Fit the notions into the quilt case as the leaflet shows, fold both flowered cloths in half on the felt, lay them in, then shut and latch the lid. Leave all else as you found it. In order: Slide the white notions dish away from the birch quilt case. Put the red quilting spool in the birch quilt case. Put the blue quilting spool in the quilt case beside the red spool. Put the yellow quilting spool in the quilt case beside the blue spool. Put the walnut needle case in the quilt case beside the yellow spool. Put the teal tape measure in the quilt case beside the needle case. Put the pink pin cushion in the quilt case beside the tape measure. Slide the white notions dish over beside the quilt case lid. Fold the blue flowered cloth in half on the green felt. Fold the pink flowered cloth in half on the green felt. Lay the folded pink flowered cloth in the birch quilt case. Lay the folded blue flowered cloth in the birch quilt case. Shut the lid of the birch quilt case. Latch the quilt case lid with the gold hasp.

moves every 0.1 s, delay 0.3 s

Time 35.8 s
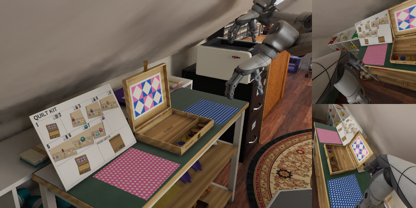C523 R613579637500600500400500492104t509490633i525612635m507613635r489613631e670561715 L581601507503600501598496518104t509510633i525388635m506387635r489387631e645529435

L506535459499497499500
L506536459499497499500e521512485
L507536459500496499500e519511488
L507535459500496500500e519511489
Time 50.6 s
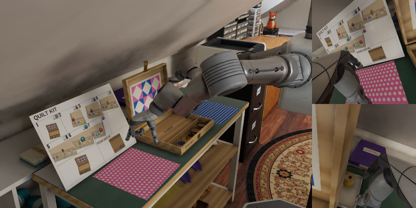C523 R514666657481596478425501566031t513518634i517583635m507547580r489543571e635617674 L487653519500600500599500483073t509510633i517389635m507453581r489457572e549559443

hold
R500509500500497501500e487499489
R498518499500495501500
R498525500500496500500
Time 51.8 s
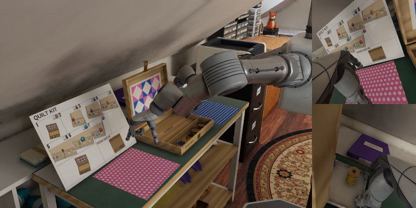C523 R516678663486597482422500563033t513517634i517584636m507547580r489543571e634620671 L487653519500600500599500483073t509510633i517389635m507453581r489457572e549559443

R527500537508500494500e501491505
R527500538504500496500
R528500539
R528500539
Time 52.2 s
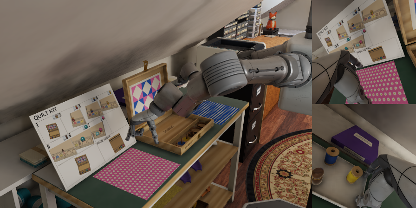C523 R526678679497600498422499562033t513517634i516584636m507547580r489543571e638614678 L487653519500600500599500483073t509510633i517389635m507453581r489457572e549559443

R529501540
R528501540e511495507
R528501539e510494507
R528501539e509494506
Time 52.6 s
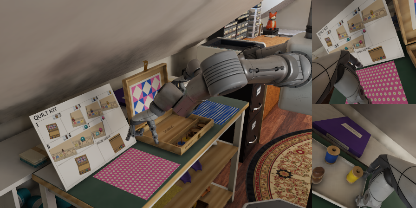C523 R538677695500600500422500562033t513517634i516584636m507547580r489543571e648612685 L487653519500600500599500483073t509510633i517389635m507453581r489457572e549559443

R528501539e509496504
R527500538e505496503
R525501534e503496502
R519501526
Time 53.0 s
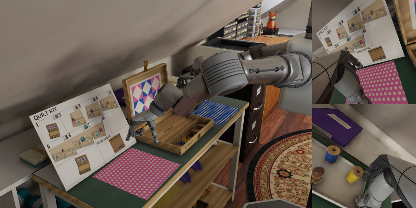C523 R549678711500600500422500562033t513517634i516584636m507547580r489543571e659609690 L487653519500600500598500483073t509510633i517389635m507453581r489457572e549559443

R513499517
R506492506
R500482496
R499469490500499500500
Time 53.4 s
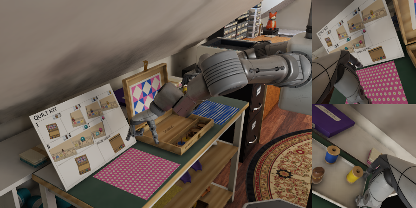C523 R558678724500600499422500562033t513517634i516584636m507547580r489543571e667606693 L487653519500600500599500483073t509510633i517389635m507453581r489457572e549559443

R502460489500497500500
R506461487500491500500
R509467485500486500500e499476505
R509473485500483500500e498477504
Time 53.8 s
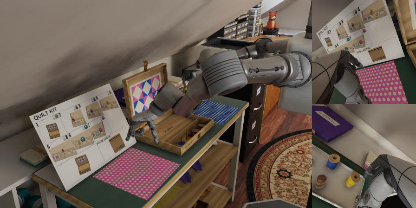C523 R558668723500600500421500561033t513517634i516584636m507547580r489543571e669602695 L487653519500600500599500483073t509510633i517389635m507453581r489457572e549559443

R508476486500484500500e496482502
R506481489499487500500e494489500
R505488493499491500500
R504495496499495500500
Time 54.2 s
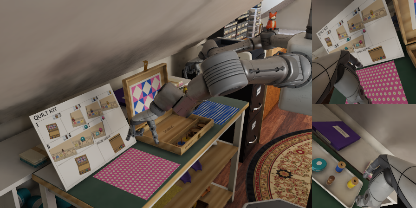C523 R561654717500600501410499545033t513517634i516584636m507547580r489543571e675591698 L487653519500600500598500483073t509510633i517389635m507453581r489457572e549559443

hold
R502500500
hold
R501501499t500502500i500498500
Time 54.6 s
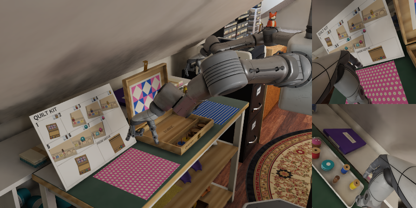C523 R562650714500600500406500534033t513517634i516584636m507547580r489543571e678587699 L487653519500600500599500483073t509510633i517389635m507453581r489457572e549559443

R496503492t500504500i500496500
R489506483500499500500t501510499i501491499m500500497r500500498
R480509472500498500500t500501500i500499500m500499500r501500500
R475511463500498500500m500500501r500500501
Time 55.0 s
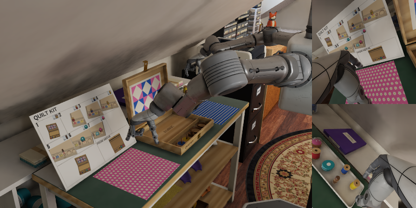C523 R562650713500600500406500534031t513518634i516584636m507547580r489543571e678587699 L487653519500600500599500483073t509510633i517389635m507453581r489457572e549559443

R472513459500497500500r500500501
R472513458e454516485
R472512459500498501500e453515483
R472512459500497501500e453515481
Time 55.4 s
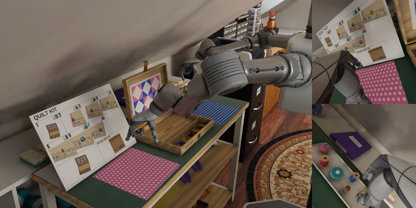C523 R552653701500600500405500532027t514521634i517581636m507547580r489543571e670591697 L487653519500600500599500483073t509510633i517389635m507453581r489457572e549559443

R473512460500497500500
R474511462500498500500
R479509469500498501500
R486507478
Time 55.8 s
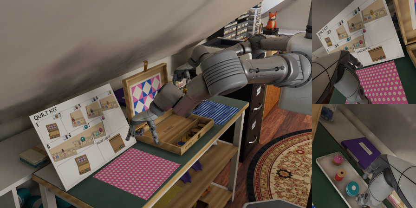C523 R539658684500600500404500528029t514520634i517582636m507547580r489543571e657596693 L487653519500600500599500483073t509510633i517389635m507453581r489457572e549559443

R494503489
R500501497
hold
hold
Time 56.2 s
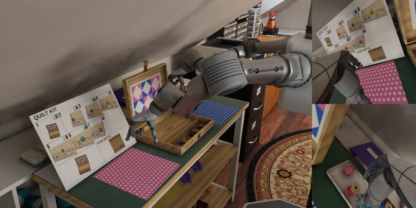C523 R530662672500600500403500526029t514520634i517582636m507547580r489543571e646601687 L487653519500600500599500483073t509510633i517389635m507453581r489457572e549559443

R501511500t500502500i499498500
R501521499t501505500i500495500
R502525499i500495500
R502521501500500500500t501504500i500494500
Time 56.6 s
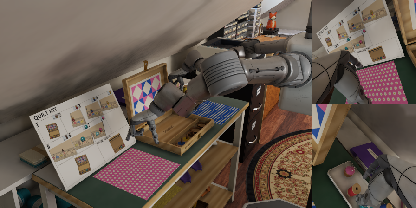C523 R530662672500600500403500526029t514520634i517582636m507547580r489543571e645601687 L487653519500600500599500483073t509510633i517389635m507453581r489457572e549559443

R502513500t501503500i500494500
Rt501503501i500494500
Rt501503501i500494500
Rt501504500i500494500
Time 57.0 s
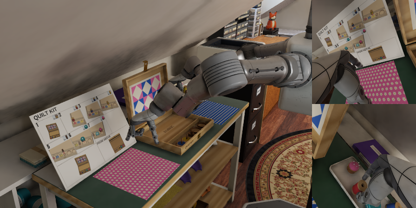C523 R530671672500600500403500526020t514525634i516576636m507547580r489543571e645607685 L487653519500600500599500483073t509510633i517389635m507453581r489457572e549559443

Rt500502499i500498499
Rt501507498i501493498m500500499r500500499
Rt501513497i502488496m500500496r500500497
R502499500t501516496i502485496r500500497
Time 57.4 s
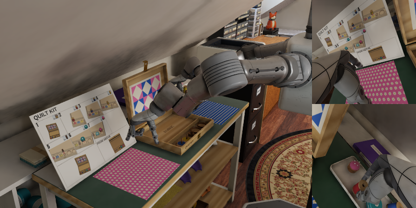C523 R530671671500600500403500526016t515527635i516571636m507547580r489543571e645607684 L487653519500600500599500483073t509510633i517389635m507453581r489457572e549559443

R502489500t501515496m500500497r500500497
R503477499t501515496m500500497r500500497e486486497
R507466494500499500500t501514497m500500497r500500497e490479501
R513462486500498500500t501514497m500500497r500500497e492479502
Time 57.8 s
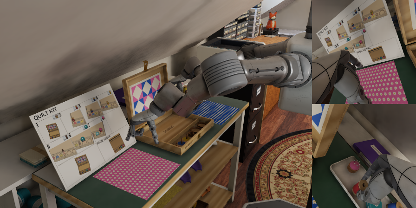C523 R530671672500600500403500526014t515529634i517569635m507547577r489543568e645607685 L487653519500600500599500483073t509510633i517389635m507453581r489457572e549559443

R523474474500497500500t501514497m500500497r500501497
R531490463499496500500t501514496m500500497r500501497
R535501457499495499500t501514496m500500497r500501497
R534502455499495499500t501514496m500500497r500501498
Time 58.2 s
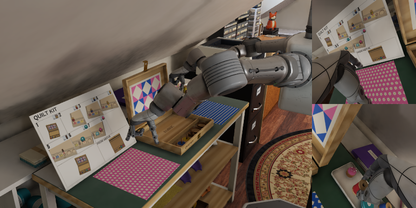C523 R533657668499600501403499524014t515529634i517569636m507547573r489543565e647600688 L487653519500600500599500483073t509510633i517389635m507453581r489457572e549559443

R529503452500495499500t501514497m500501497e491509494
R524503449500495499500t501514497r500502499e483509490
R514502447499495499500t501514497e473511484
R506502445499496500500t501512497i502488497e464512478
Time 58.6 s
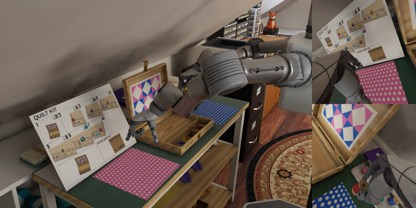C523 R546656649499600500402499518014t515529634i517569636m507548569r489545561e653601690 L487653519500600500599500483073t509510633i517389635m507453581r489457572e549559443

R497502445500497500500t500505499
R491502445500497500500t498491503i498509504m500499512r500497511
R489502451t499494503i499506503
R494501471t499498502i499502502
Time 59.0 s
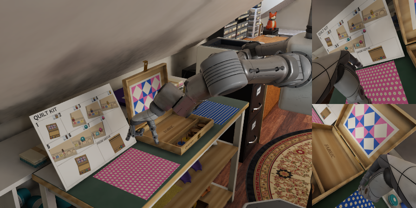C523 R550656627499600500401499512000t517542631i519556632m507548568r489547560e647605686 L487653519500600500599500483073t509510633i517389635m507453581r489457572e549559443

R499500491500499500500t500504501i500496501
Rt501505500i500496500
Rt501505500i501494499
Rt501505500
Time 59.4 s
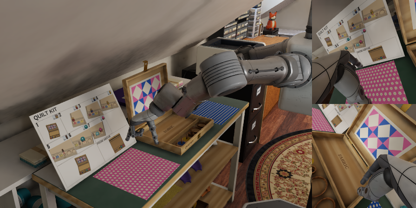C523 R545657611500600501400500509001t516537634i517561636m507547580r489544571e634609677 L487653519500600500599500483073t509510633i517389635m507453581r489457572e549559443

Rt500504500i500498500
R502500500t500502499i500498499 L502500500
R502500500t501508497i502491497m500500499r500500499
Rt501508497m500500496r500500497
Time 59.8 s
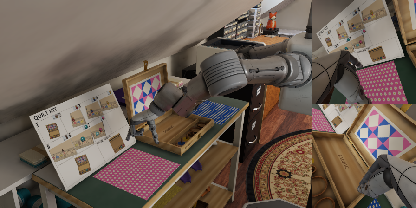C523 R546657611500600500400500509000t517542635i518556636m507547580r489544571e634609677 L487653519500600500599500483073t509510633i517389635m507453581r489457572e549559443

Rt501505499i501495499r500500497
R504501505t500503499i500497499
R510501515t499493500i499508501m500500501r500500501
R517501529500501500500t497481500i498522501m500500504r500500502
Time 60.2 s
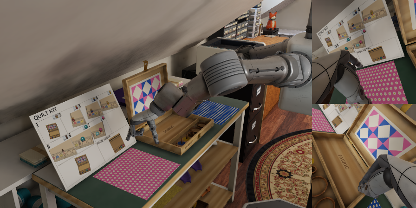C523 R546656611500600500400500509000t517543634i519555635m507547577r489544569e634609677 L487653519500600500599500483073t509510633i517389635m507453581r489457572e549559443

R524501541500502500500t496478500i498524501r500500503
R528501548i498518499e533491522
R529502551500501500500e536489521
R529502551500502500500i500503499e537489519
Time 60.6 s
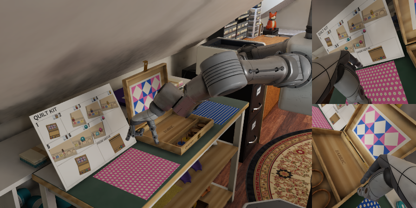C523 R550657619500600500400500510011t515531635i517569637m507547579r489544570e639609681 L487653519500600500598500483073t509510633i517389635m507453581r489457572e549559443

R529502551e536488516
R529502551500502500500e535487513
R528502551500502500500e534485511
R529503551
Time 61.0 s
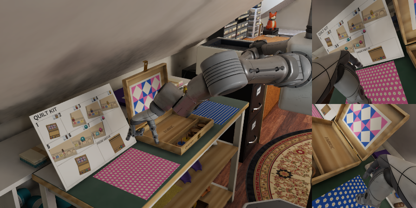C523 R562657640500600500401499512029t513520634i516582635m507547580r489544571e660604692 L487653519500600500599500483073t509510633i517389635m507453581r489457572e549559443

R529502551500502499500
R529502551
R528502551500502500500
R526502545
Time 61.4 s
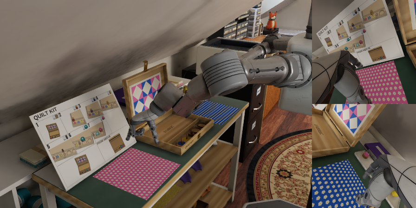C523 R574658661500600500401500514029t513520634i516582635m507547580r489544571e680597697 L487653519500600500598500483073t509510633i517389635m507453581r489457572e549559443

R521502535500501500500
R513501523500501500500
R506501510
hold
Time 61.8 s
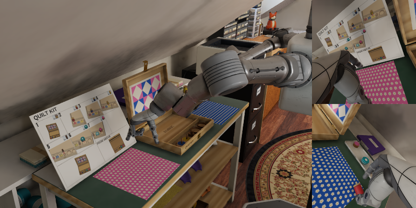C523 R585658681500600500401500516029t513520634i516582635m507547580r489544571e697589698 L487653519500600500599500483073t509510633i517389635m507453581r489457572e549559443

hold
hold
R500501500503503499500t501503500i500497500
R498502499507505497500t500506499i500496499e474508502
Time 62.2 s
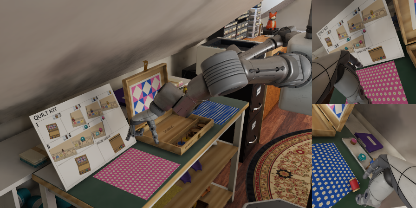C523 R587658685500600500401500517029t513520634i516582635m507547580r489544571e701587698 L487653519500600500599500483073t509510633i517389635m507453581r489457572e549559443

R496504497511508494500t500502500i500499500
R494505496513509492500t500502500i500498500
R493505497515510492500t500506499i500494499m500500499r500500498
R493505497515511492500t500501500i500499500m499500500r500499500
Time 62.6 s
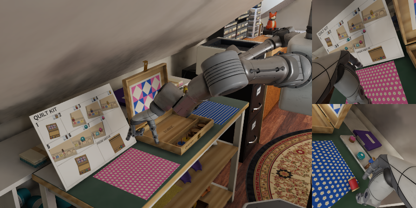C523 R587658685503600506402502522024t514523634i516579635m507547580r489544571e699588698 L487653519500600500598500483073t509510633i517389635m507453581r489457572e549559443

R493505497516511492500t500498500
R493505497516511492500m500500501r500500501
R493505497516511492500
R493506496515511492500
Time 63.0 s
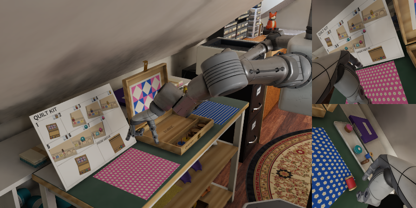C523 R584660684517595525408507537020t515526634i516577635m507547579r489543571e685593698 L487653519500600500599500483073t509510633i517389635m507453581r489457572e549559443

R493506496515510492500
R493506497515510491500
R493506498516511491500
R493506497516511492500e447512473
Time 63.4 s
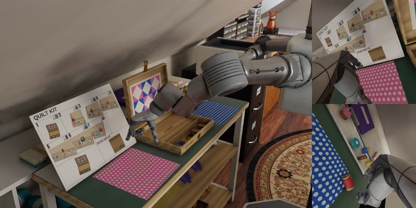C523 R581662684533585540416508553024t514523634i516578635m507547580r489543571e667599695 L487653519500600500599500483073t509510633i517389635m507453581r489457572e549559443

R493507497515511492500e449511471
R493509498514510492500e452507471
R495516499512508494500e459510472
R498523499508505496500e469514475
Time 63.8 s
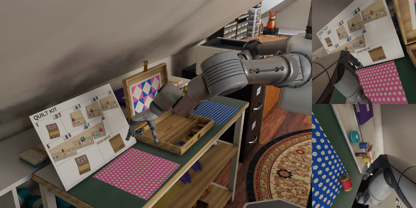C523 R578663683550570551426504567024t514523634i516578635m507547580r489543571e650603688 L487653519500600500599500483073t509510633i517389635m507453581r489457572e549559443

R501527500504502498500e478516479
R502525500
R502521500
R501517500
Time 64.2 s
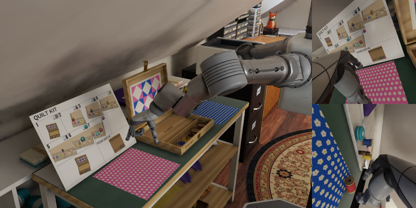C523 R576670683561557554434500575024t514523634i516578635m507547580r489543571e637607680 L487653519500600500599500483073t509510633i517389635m507453581r489457572e549559443

R501510500
hold
hold
hold
